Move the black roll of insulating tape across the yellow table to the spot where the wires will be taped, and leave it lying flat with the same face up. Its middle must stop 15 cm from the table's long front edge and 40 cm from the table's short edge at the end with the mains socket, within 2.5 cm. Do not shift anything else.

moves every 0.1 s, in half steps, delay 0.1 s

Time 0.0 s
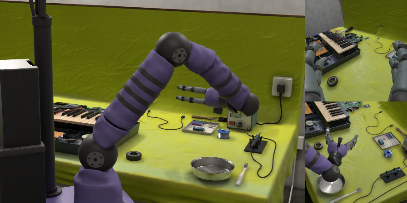C515 R543604679445507583583513554126t518426647i518574647m482574647r482426647e517553594

hold
R492504500496502499500t500506500i500494500m500494500r500506500
R476510503489506498500t500512500i500489500m500489500r500511500
R461516505481510494500t500511500i500489500m500489500r500511500
R451522507474514493500t500509499i500490499m500490499r500510499
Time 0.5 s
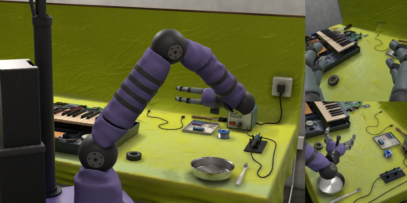C515 R538607680449515585586515549110t518437647i518563647m482563647r482437647e511549595

R445526507471516493500t500506500i500489500m500489500r500511500
R439528507470518492500t500505500i500489500m500489500r500511500
R439528507468518490500t500505500i500489500m500489500r500511500
R439528507467516492500t500507500i500496500m500496500r500504500
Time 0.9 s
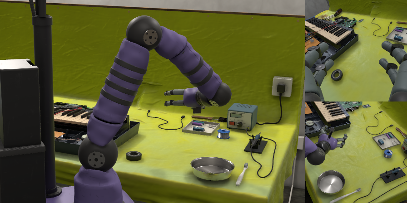C515 R526614682462537585592519534090t518445647i518550647m482550647r482450647e491541597

R441530508469516493500t500508500i500496500m500496500r500504500
R441532508470516492500t500499500
R441532508468516490500t500507501i500482499m500482499r500518499
R441532508467518492500t500501500i500499500m500499500r500501500
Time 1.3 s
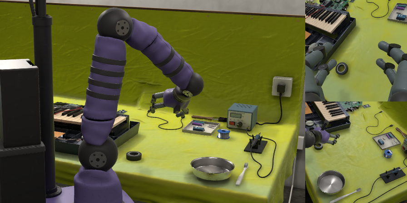C515 R513621683475559577597519517078t518450647i518543647m482543647r482457647e472538597

R444534508469518493500t500505500i500497500m500497500r500503500
R444534508470516492500t500501499i500507500m500507500r500493500
R445536510468516490500
R445540510467516492500
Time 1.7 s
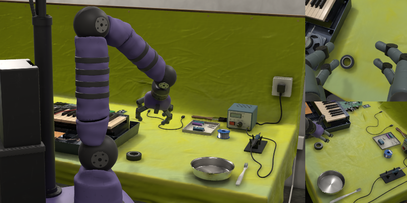C515 R502629684487575565599515502073t518454647i518543647m482543647r482457647e460537596

R451544509469518493500r500498500
R452544511470518492500
R459544509471516493500
R471544508473514494500
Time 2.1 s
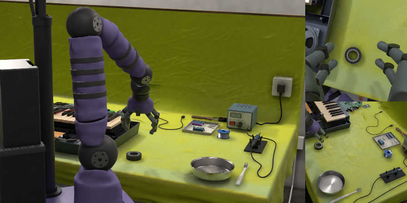C515 R491640686501590544599506485076t518454646i518545647m482545647r482454647e456538598

R480536507479514497500
R486526506484510497500e577500510
R495522506490506496500
R497516506494504497500
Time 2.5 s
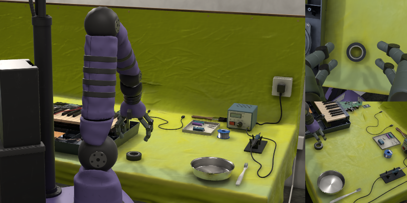C515 R488647687506594533598501478076t518454646i518545647m482545647r482454647e467538601

hold
hold
hold
R501514501
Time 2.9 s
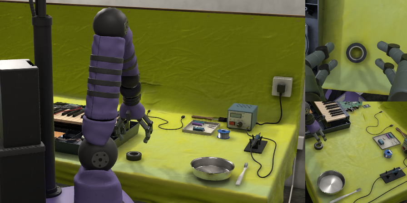C515 R488648688508595531597500476076t518454646i518545647m482545647r482454647e473538603

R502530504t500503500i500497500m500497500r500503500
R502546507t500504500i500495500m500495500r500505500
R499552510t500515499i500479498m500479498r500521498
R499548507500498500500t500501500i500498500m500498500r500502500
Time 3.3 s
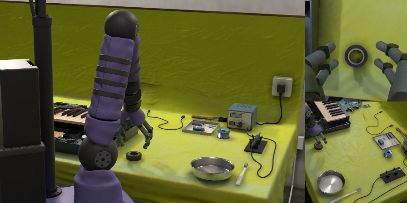C515 R488657689507595531597500476062t518460646i518538646m482538646r482462646e483541609

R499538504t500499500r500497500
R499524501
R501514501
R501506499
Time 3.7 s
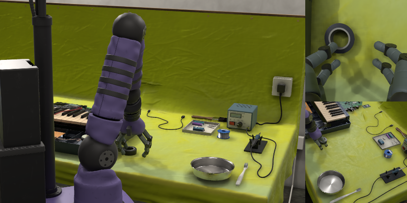C515 R488663690507595532597500477065t518459646i518541647m482541647r482459647e486542614

hold
hold
R500492500t500500501r500501500
R500480500499504499500t500497501i500503500m500503500r500497500
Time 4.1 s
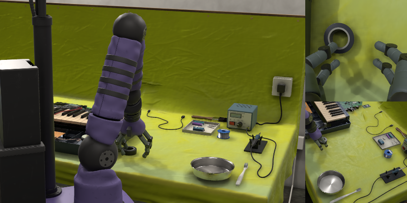C515 R488663690507595532597501477066t519459646i518541647m482541647r482459646e486542614

R500474500499516499500t500495500i500505500m500505500r500495500
R501474501500530500500i500504500m500504500
R503478503500536500500
R503484503500536500500r500499500
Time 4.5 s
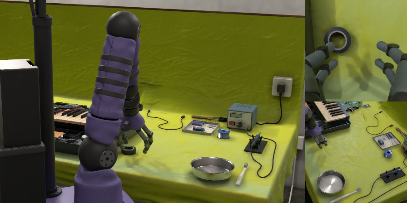C515 R489658690513595530591500459074t519455646i518545647m482545647r482455646e480541612

R500490506500538500500
R499492507500538500500
R499494507499536499500
R499496510499536499500
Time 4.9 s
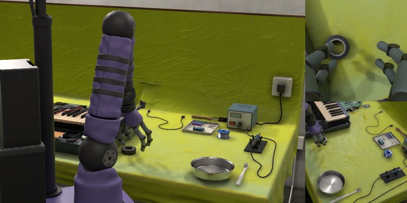C515 R489656692521595524576500435075t519455646i518545647m482545647r482455647e478541614

R498500511500538500500
R498500511500536500500
R498500509500530500500e474502522
R498500509500524500500e451500521
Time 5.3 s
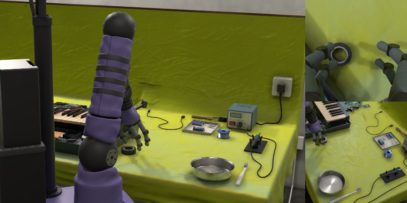C515 R489656694526595518556500417075t519454646i518545647m482545647r482455647e476542620

R495498509501522499500e448502518
R498500509501522499500e450504519
R496502510500524500500e449506524
R495502512500524500500e449510524
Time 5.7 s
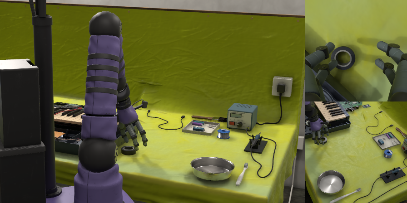C515 R488656696529595513541500409075t519454646i518545647m482545647r482455647e465543624

R496502510499528499500e442514525
R495502512499532499500e434518531
R495504514500536500500e430524536
R496508513501538499500e430528536
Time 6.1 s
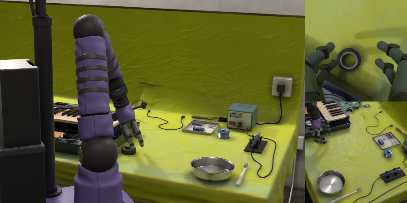C515 R487657698531595505517500402075t519454646i518545647m482545647r482455647e451547631

R496510510501536499500e432534536
R497512506500536500500t500501500i500499500m500499500r500501500e434538537
R494516503500526500500t500503500i500496500m500496500r500504500e448534531
R494522500t500508499i500488499m500488499r500512499e468524520
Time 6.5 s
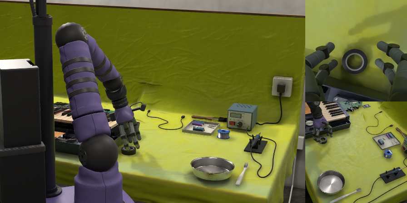C515 R485660700532595498493500400073t519456646i518544647m482544647r482456646e436554638

R503522500t500502500i500497500m500497500r500503500e484518515
R506518500i500502500m500502500r500498500e489514512
R504510498
R501504499500500500500
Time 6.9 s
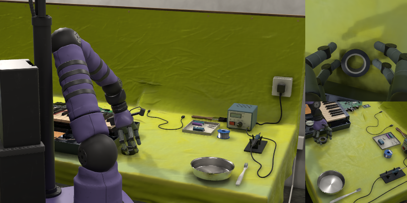C515 R486664700532595497492500400068t519458646i518541646m482541646r482458646e434557640

hold
hold
hold
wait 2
R494498500
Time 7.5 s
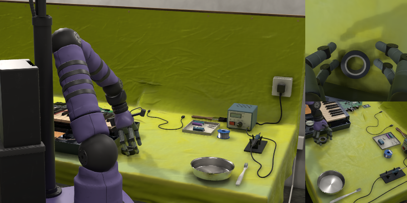C515 R486664699532595497491500400069t519458646i518542646m482542646r482458646e434557641

hold
hold
hold
Rt500504500i500496500m500496500r500504500
Rt500509500i500491500m500491500r500509500
